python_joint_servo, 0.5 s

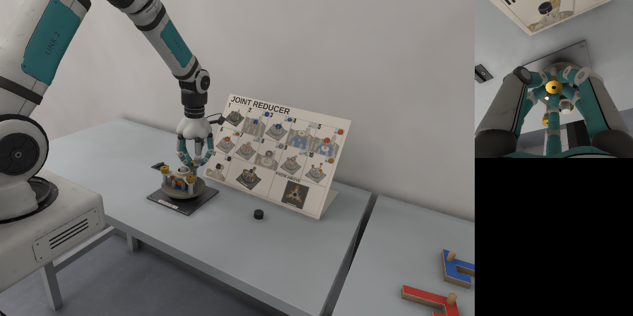R joints 1 30 107 0 43 165, 576 -10 99, 0 0 -100, -97 -23 0, 23, tips 0 -20 147, 20 -6 147, 12 15 146, -11 16 146, -19 -6 147. Torso joints 664. Base. Camera -175 -571 565, 79 43 -43, 50 -86 5
arm.servo_j([0.022, 0.518, 1.867, 0.005, 0.756, 2.888])
arm.gripper.move(0.023)
arm.move_thumb(0.000, -0.020, 0.147)
arm.move_index(0.020, -0.006, 0.147)
arm.move_middle(0.012, 0.015, 0.146)
arm.move_ring(-0.011, 0.016, 0.146)
arm.move_little(-0.019, -0.006, 0.147)
torso.move(0.664)
base.move(0.000, 0.000, 0.000)

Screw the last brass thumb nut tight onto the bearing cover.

arm.servo_j([0.022, 0.509, 1.869, 0.003, 0.760, 2.103])
arm.gripper.move(0.034)
arm.move_thumb(0.000, -0.025, 0.146)
arm.move_index(0.024, -0.007, 0.146)
arm.move_middle(0.015, 0.020, 0.146)
arm.move_ring(-0.014, 0.020, 0.146)
arm.move_little(-0.024, -0.008, 0.146)
